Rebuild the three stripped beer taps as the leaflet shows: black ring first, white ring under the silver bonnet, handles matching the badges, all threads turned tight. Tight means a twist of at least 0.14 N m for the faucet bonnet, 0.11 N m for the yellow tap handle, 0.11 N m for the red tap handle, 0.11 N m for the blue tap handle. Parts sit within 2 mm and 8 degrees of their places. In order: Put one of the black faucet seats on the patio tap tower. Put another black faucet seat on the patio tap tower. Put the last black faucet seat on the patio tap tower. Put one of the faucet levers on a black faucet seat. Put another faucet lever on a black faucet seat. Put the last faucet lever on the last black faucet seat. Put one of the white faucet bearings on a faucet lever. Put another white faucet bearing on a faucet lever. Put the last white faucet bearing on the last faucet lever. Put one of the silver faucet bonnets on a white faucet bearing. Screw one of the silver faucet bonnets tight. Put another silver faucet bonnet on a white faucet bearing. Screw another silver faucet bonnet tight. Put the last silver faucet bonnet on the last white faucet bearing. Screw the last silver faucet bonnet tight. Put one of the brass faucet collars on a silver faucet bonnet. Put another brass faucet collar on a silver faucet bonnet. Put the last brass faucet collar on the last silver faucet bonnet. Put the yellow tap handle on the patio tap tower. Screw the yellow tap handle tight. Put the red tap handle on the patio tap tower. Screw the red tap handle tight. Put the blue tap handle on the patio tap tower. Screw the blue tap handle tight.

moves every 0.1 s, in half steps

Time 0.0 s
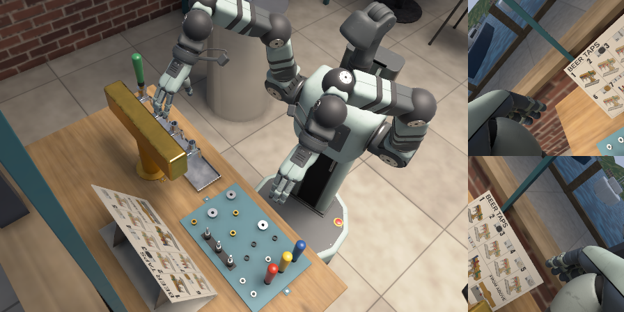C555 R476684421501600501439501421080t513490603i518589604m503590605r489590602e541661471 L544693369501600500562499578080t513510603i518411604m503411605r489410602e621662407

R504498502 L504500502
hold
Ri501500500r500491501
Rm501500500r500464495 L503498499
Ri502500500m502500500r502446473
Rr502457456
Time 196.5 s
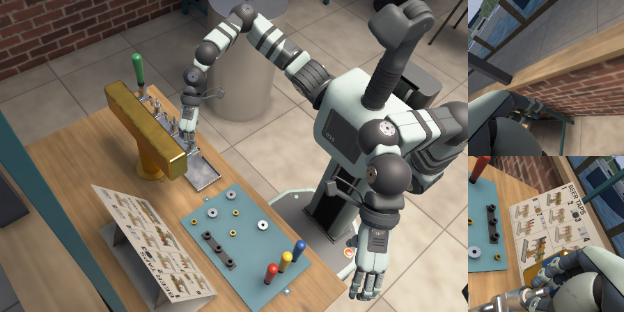C555 R483744440502600498479499402008t512529605i520550606m505550606r492534555e522689522 L569675312500600500509500600080t513510603i518411604m503411605r489410602e623642376

Rt500501500i500499500m500498500
hold
R503500499t501503499i500498499m500498499
R503502499t501509497i499495498m500495498r500500498
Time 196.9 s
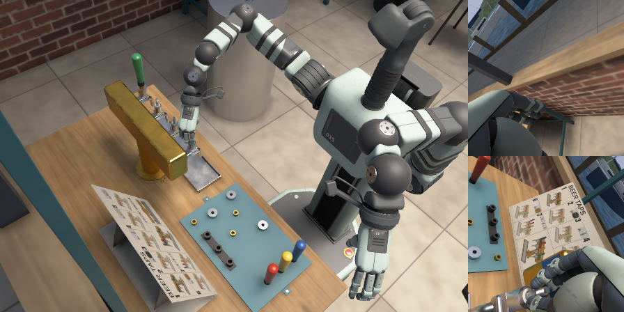C555 R484744440502600498479499402005t512531604i520549605m505548605r492534555e522689522 L569675312500600500509500600080t513510603i518411604m503411605r489410602e623642376

R503506499t500499500i500499500m501500500r499500500
R502510501i500501501m500501501
R502514501t500497501r500500501
R503514499e495512497
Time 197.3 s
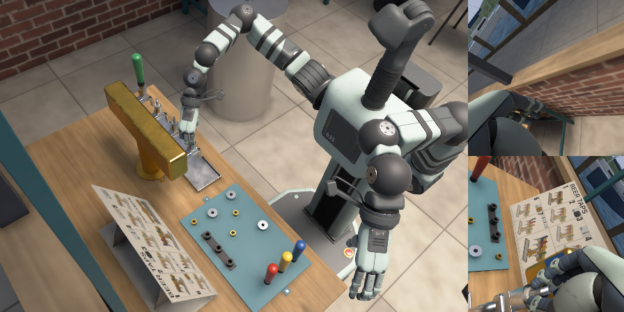C555 R483746440501600498479499402005t512530604i520549606m505547605r491534555e522690522 L569675312500600500509500600080t513510603i518411604m503411605r489410602e623642376

R504516500
R504522502t500501500
R503524504m500504503
R505526504
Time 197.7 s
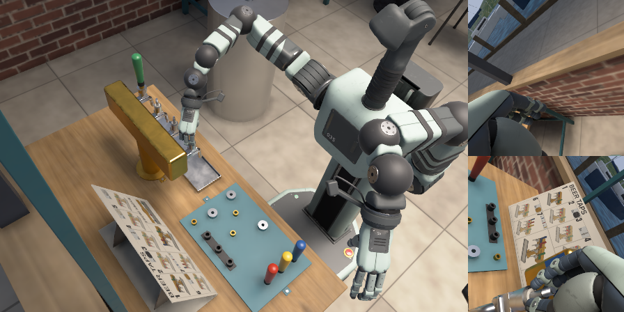C555 R483747440500600497479497402006t512528605i520549606m505545603r492534555e521691522 L570675312500600500509500600080t513510603i518411604m503411605r489410602e623642376

Rt501503499i500500499m501505503
Rm501506504
Rt502504499m501507504
R504522506t502502500i500502500m501511505
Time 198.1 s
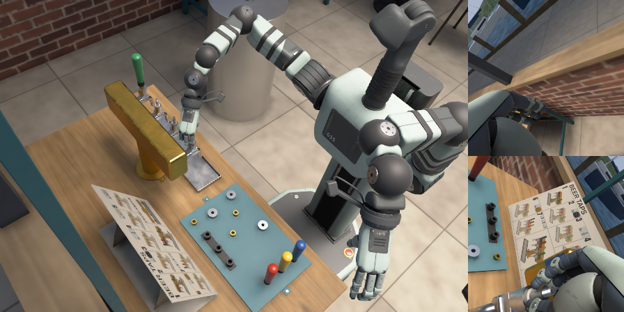C555 R483747440500600497479497402007t512528605i520549605m505545603r492534555e521691522 L569675312500600500509500600080t513510603i518411604m503411605r489410602e623642376

R504516506t502498500i500507500m501516505
R505506504t502494500i500511500m501521505
R504500502t502493499i500508500m501522505
R504492500t500494499i500503500m500522504
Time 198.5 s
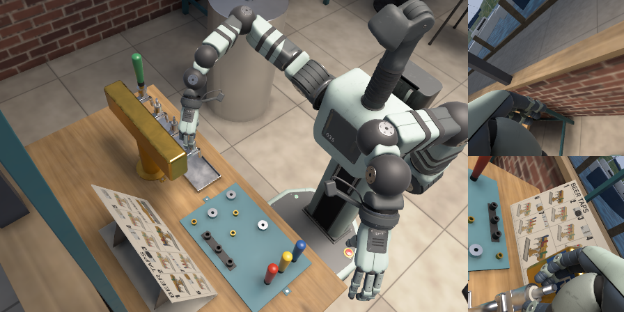C555 R483747440502600499479499402027t514523604i520559605m506565607r492534555e521691522 L569676312500600500509500600080t513510603i518411604m503411605r489410602e623642376

R503480499t499497500m499500499
R504472500m499491498
R504456500
R507448499t500497500i500503500m500498499
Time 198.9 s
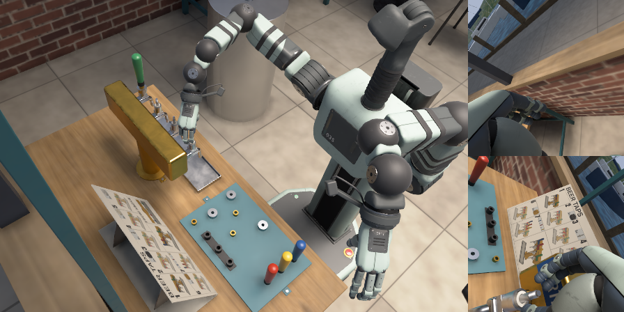C555 R484740440501600498479499402026t513520604i520558605m505559606r492534555e522689522 L569675312500600500509500600080t513510603i518411604m503411605r489410602e623642377

R529476490497500501500t500493500i500507500m500505499
R554516480493500501500t500490500i500510501m500509500
R566550474492500503500t500492500i500508500m500508500
R568568475492500503500i500505500
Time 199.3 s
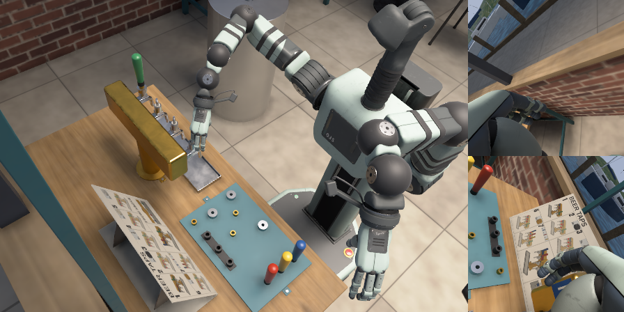C555 R494745435500600494479494402044t513511604i520568605m505568605r492534555e523692525 L569675312500600500509500600080t513510603i518411604m503411605r489410602e623642377

R565578476493500501500
R561584476494500499500
R555588478
R551590482497500501500
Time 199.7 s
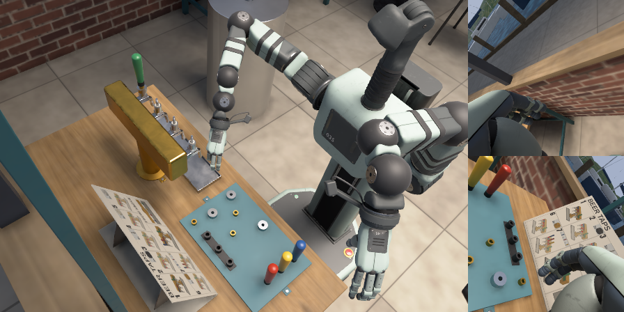C555 R507764430500600491478491403046t513510604i520569605m505569605r492534555e521697525 L569675312500600500509500600080t513510603i518411604m503411605r489410602e623642376

R548590483499500502500
R548592483
R544594483
R536594486
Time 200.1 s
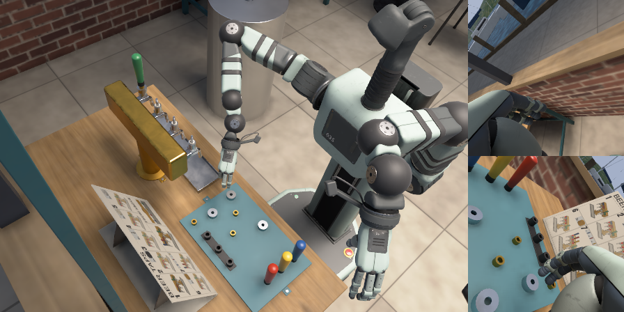C555 R516785427499600491478491403047t513510604i520569605m505569605r492534555e514700516 L569675312500600500509500600080t513510603i518411604m503411605r489410602e623642377

R524592492
R516584494
R510560498
R504536500e493526488
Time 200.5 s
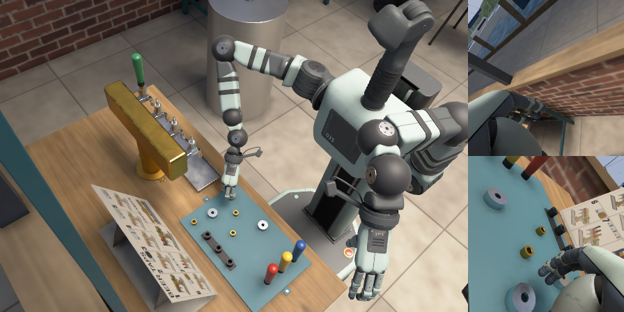C555 R518801426499600491478491403047t513510604i520569605m505569605r492534555e509708506 L569675312500600500509500600080t513510603i518411604m503411605r489410602e623642377

R502516501
hold
hold
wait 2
R503498499
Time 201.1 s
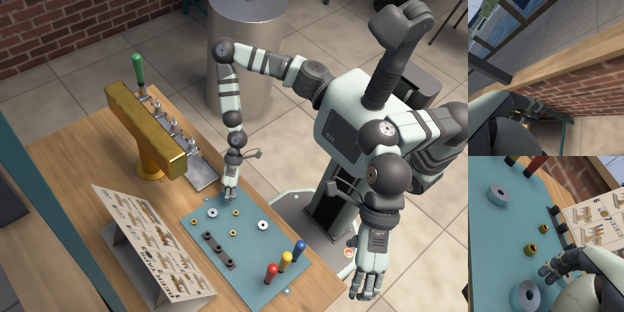C555 R518802426499600491478491403047t513510604i520569605m505569605r492534555e509710506 L569675312500600500509500600080t513510603i518411604m503411605r489410602e623642377

R504498497
hold
hold
hold
R503506499
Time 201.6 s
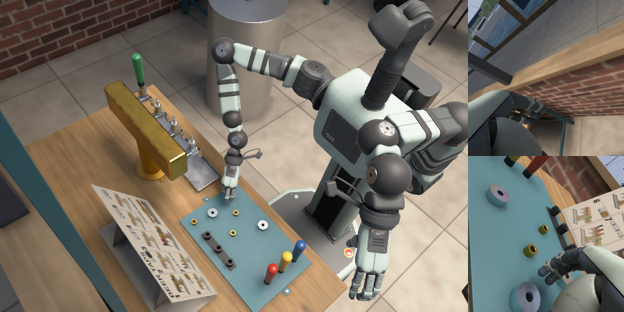C555 R518802426499600491478491403047t513510604i520569605m505569605r492534555e508710505 L569675312500600500509500600080t513510603i518411604m503411605r489410602e623642377

R503514499
R503516499
R503514499t500503500i500498500m500498500
R503508499t500507500i500495500m500495500
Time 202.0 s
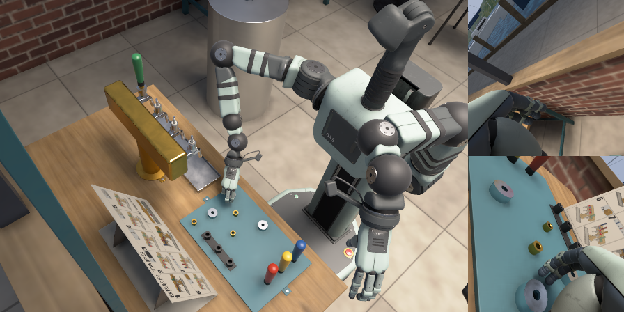C555 R519806425499600491478491403046t513510604i520569605m505569605r492534555e508712504 L569675312500600500509500600080t513510603i518411604m503411605r489410602e623642377

R502502501t500510500i500491500m500492500
Rt500505500i500490500m500490500
Rt500504500i500495500m500495500
Rt500499500i500501500m500495500
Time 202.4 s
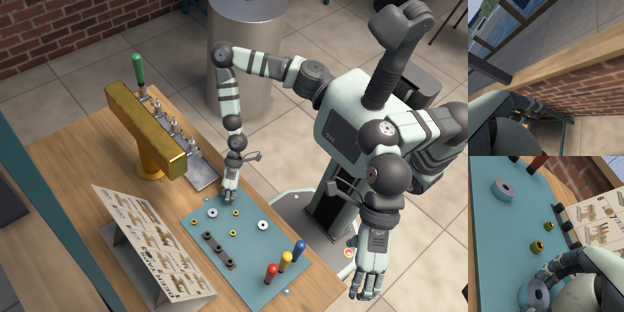C555 R519806425499600491478491403031t513517605i520560605m505560606r492534555e508712503 L569675312500600500509500600080t513510603i518411604m503411605r489410602e623642377

Rt500504499i500499499m500500499
Rt501509498i499496499m500498499r500500497
hold
R502496501t500506499i500497500
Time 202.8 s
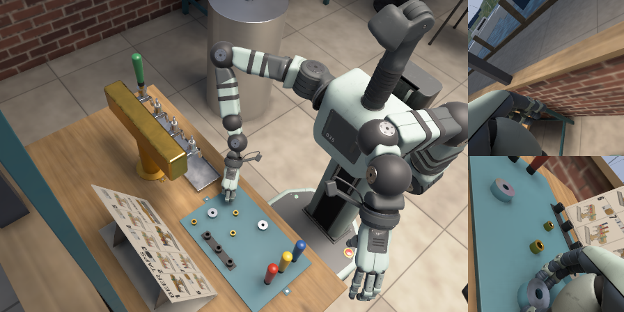C555 R518806426499600491478491403029t513518604i520561605m505560605r492534553e508712503 L569675312500600500509500600080t513510603i518411604m503411605r489410602e623642377

R502486501r500500498
R502472501m500497499r500500498
R501448507r500500498
R494426517500498500500i499496499r500500498
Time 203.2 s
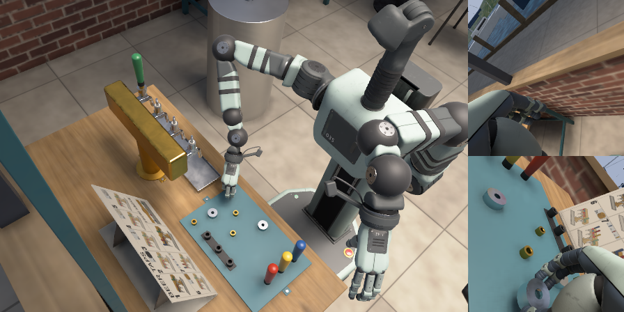C555 R518798426499600491478491403030t513518604i520561605m505560605r492534551e509708507 L569675311500600500509500600080t513510603i518411604m503411605r489410602e623642377

R487414531500494500500r500501498
R483412545500492500500t500507499e557490597
R482412551500490500500t501508499m500497499r500501499e568518598
R480412550501490498500r500501498
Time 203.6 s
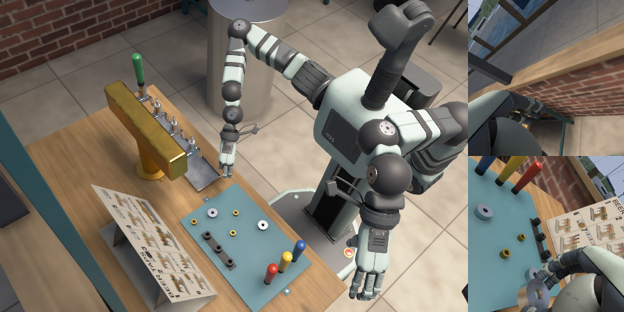C555 R515779436500599490485490402029t513518604i520560605m505560605r492535549e521706527 L569675312500600500509500600080t513510603i518411604m503411605r489410602e623642377

R478412549503492499500
R476414550502494501500e541554540
R470416552
R465418554503498499500
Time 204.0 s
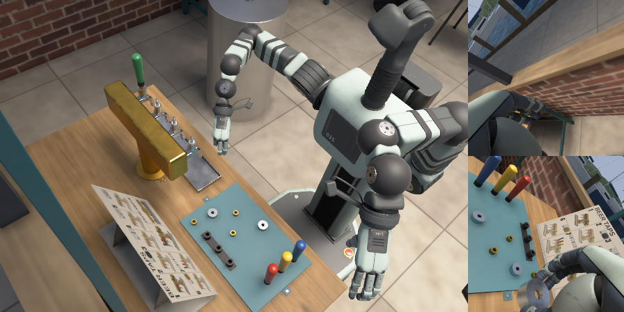C555 R509760447501599489489490401029t513518604i520560605m505560605r492536547e532718537 L569675312500600500509500600080t513510603i518411604m503411605r489410602e623642376

R459420553501500498500
R452424552500504500500
R441432549502504501500
R431442546502504501500
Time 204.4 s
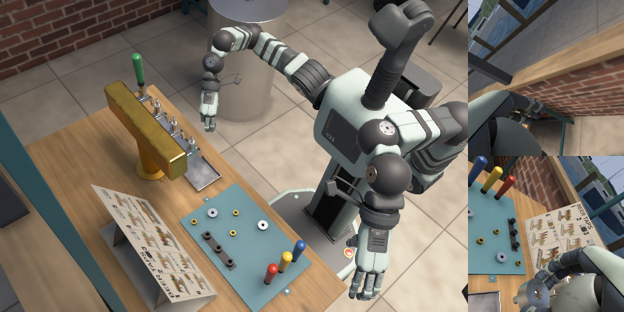C555 R497745458501599489487490401029t513518604i520560605m505560605r492536547e532717537 L569675312500600500509500600080t513510603i518411604m503411605r489410602e623642376

R422454542502506501500
R415464539502506501500
R410472539500506500500
R410474539500506500500
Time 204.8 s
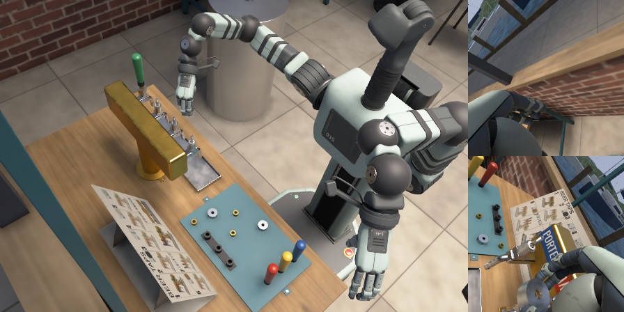C555 R477738467501599489482490402029t513518604i520560605m505560605r492536547e528707534 L569675312500600500509500600080t513510603i518411604m503411605r489410602e623642376

R411474537502506501500
R412474535501506503500
R417474533501506503500
R427476531500506500500
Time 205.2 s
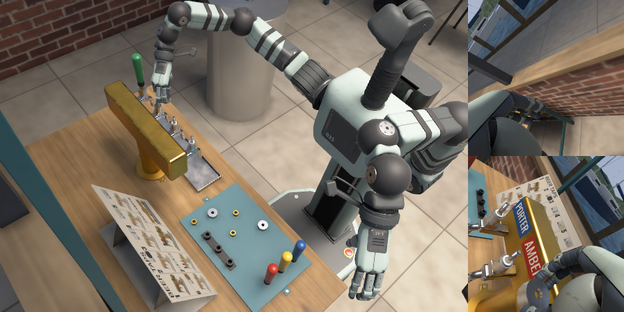C555 R458733475500599490479490403029t513518604i520560605m505560605r492536547e522694524 L569675312500600500509500600080t513510603i518411604m503411605r489410602e623642376

R447482523500506500500
R469488514501504503500e490470466
R488494507
hold
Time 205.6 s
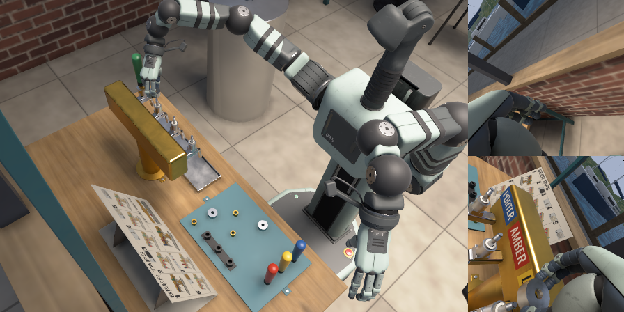C555 R451732478499600490477490403029t513518604i520560605m505560605r492536547e519687516 L569675312500600500509500600080t513510603i518411604m503411605r489410602e623642376

hold
R504498500
hold
R504506500
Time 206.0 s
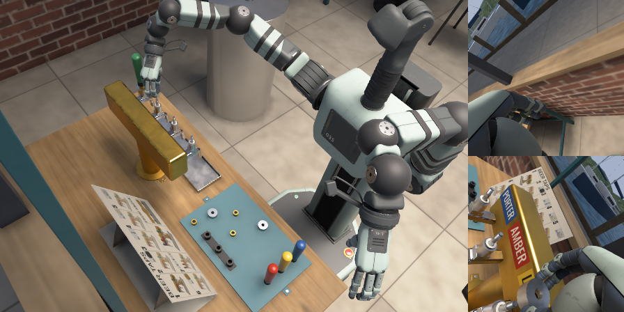C555 R451732478499600490477490403029t513518604i520560605m505560605r492536547e519687517 L569675312500600500509500600080t513510603i518411604m503411605r489410602e623642376

R504516500
R505528503
R505536503
R504534502
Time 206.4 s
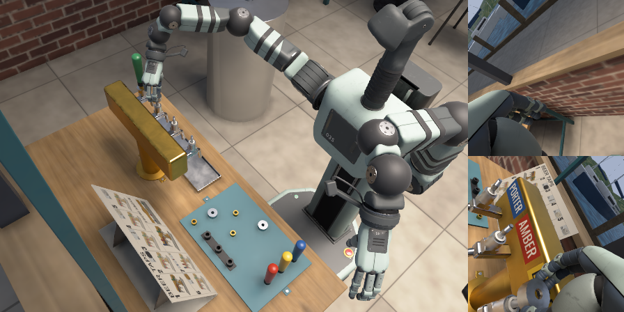C555 R452739479499600490477490403029t513518604i520560605m505560605r492536547e519690519 L569675312500600500509500600080t513510603i518411604m503411605r489410602e623642376

R503528499t499508498i500496499
R503528499
R504530500
R504524500
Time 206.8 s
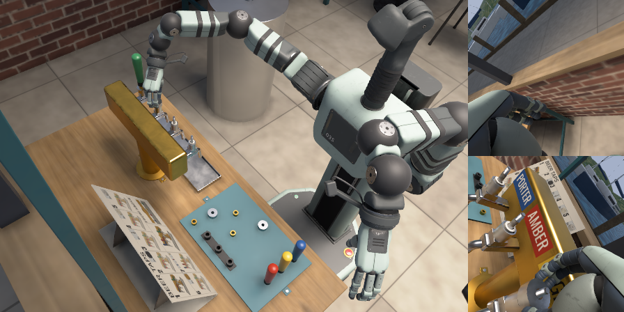C555 R452746479499600490477490403029t512519604i520560605m505560605r492536547e519694521 L569675312500600500509500600080t513510603i518411604m503411605r489410602e623642376

R504516500
Rt502507499
R503500499
Rt502508499
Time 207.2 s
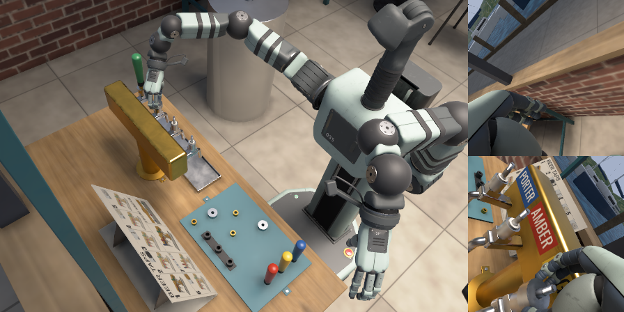C555 R452747479499600490477490403029t512518604i520560605m505560605r492536547e519695522 L569675312500600500509500600080t513510603i518411604m503411605r489410602e623642376

Rm500497500
hold
hold
R503500499500542500500
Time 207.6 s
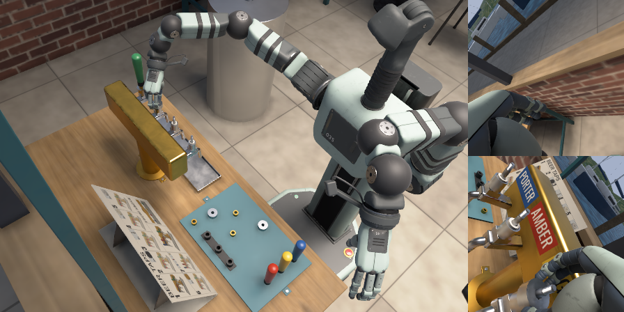C555 R451747479498600491473491404029t512518604i520560605m505560605r492536547e519695522 L569675312500600500509500600080t513510603i518411604m503411605r489410602e623642376

R503498499500586500500t502512497i499494499m500495498
R504496500499606502500t502515497
R503498499499612502500t503515497i499493499m500494498
R502496496499608502500
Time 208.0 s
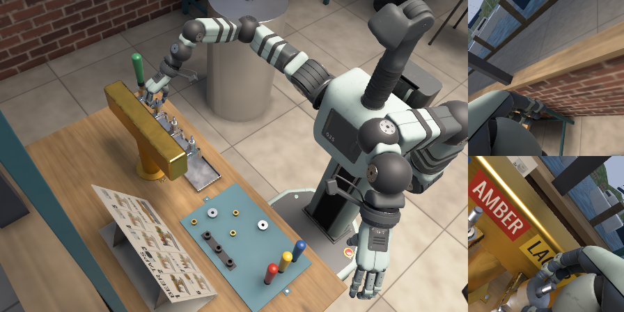C555 R452748479494600494413492452028t512519604i520560605m505560605r492536547e527708533 L569675312500600500509500600080t513510603i518411604m503411605r489410602e623642376

R502496496500602500500
R502498496500598500500
R501498498501594503500
R501498498501594503500e455398396
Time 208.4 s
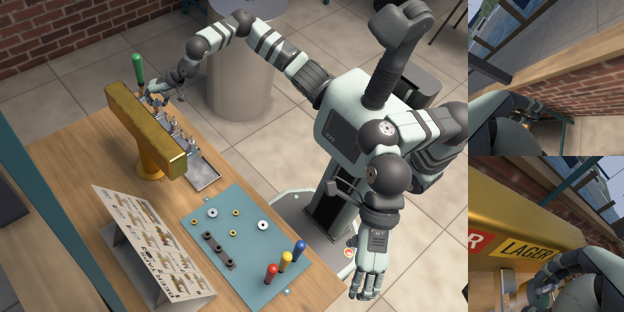C555 R452748479493600500403493522028t512518604i520559605m505559605r492536547e521695524 L569675312500600500509500600080t513510603i518411604m503411605r489410602e623642376

R501498498500598500500e460390363
R500498500501600498500
R499498502503606499500
R500498504502610501500
